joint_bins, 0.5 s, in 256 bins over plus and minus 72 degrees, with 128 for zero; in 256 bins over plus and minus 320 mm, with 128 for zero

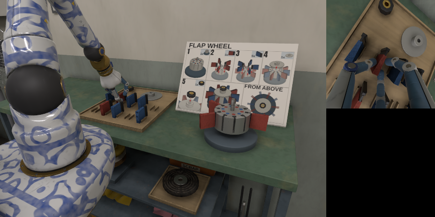R joints -45 30 -24 125 23 2 91, 516 155 51, 47 2 -88, 4 -100 0, 24, tips 0 -20 147, 18 10 147, -18 11 147. Torso joints 501. Base. Camera -208 -443 411, 80 42 -43, 45 -89 -5

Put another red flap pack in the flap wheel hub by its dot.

129 129 129 128 128 127 128 26 128 128 128 127 127 128 131 126 128 128 128 128 128
